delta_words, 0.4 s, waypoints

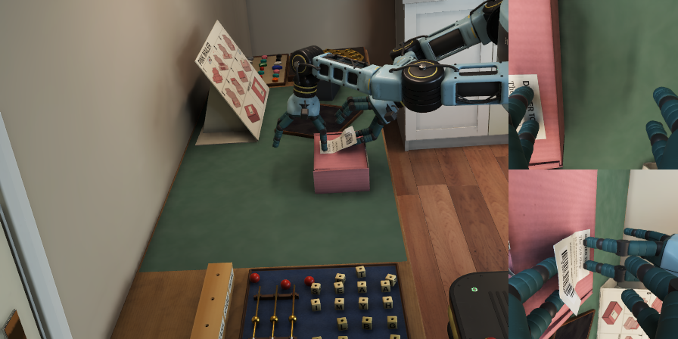R 162 723 1559, -87 50 4, -50 -87 0, 58, tips 18 -37 132, 19 37 131, -19 36 131, -19 -35 132. L 35 752 1564, -16 99 1, -98 -16 6, 110, tips 19 63 131, 19 -63 131, -19 -63 131, -19 62 131. Base. Camera 1640, -5 46 88, 99 11 0

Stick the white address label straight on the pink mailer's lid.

R right 8 up 3 near 3 tipaway 0 open 1t501500500i500500500m500501500r500499500 L left 3 down 5 tipleft 1 close 11t500500500i500503501m500505502r500500500
